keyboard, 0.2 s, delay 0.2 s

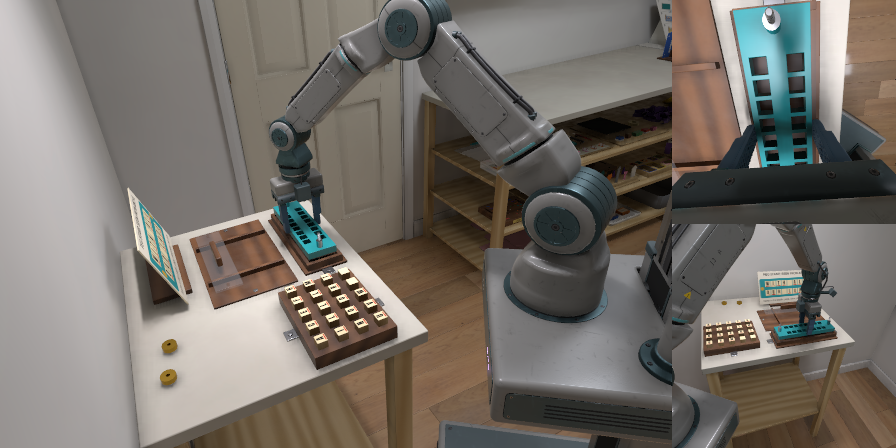R -128 565 970, -1 100 -1, 91 1 41, 65. Base. Camera 615, -4 51 86, 100 8 0

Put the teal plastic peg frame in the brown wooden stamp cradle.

> f2 s1 x10
